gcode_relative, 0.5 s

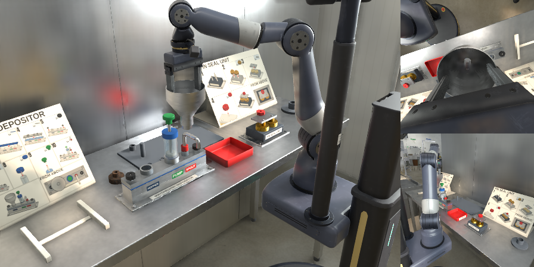R 324 355 1253, 0 -1 -100, 1 100 -1, 91. Base. Camera -517 1038 1647, 67 -59 -45, -67 -74 -2

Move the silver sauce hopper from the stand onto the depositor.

G91 G1 X40.1 Y90.0 Z-40.7 A0.0 B-0.2 C0.0 S93.9
